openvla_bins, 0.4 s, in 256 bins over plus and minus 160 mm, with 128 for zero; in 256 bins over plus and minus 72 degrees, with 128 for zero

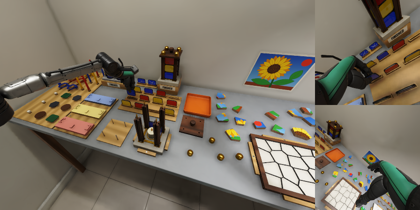R 411 -103 162, 3 73 68, 16 -68 72, 96, tips 15 -12 123, 21 106 124, 4 106 125, -13 107 122, -28 104 102. L -144 -83 672, 2 73 68, -26 66 -70, 1, tips 15 -37 124, 24 -52 126, 6 -54 125, -10 -41 65, -22 -39 59. Base. Head 9 33. Camera 463, -3 -73 -68

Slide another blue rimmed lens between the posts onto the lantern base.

128 128 128 128 128 128 255 128 128 128 128 128 128 128 128 128 128 128 128 128 128 128 143 130 61 127 89 92 0 128 125 127 128 128 128 128 130 127 128 128 126 128 128 127 128 128 128 128 128
